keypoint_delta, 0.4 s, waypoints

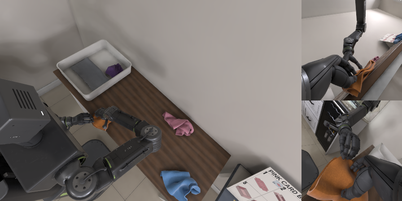R -200 1004 358, 1 100 0, -89 1 46, 58, tips 11 3 104, 17 74 106, 3 73 105, -11 70 102, -23 70 91. L -261 1003 334, 83 53 17, -52 85 -11, 0, tips 14 -35 103, 18 -48 105, 3 -48 104, -11 -45 102, -24 -46 91. Base. Camera 1828, 11 89 45, 99 -13 0

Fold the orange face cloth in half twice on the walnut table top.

R500498499497500502505500498t501502500i500500500m500500500r500499500l500500500 L500500500502496501498504500t501490496i499509498m500503500r500502500l501501500 B500500500
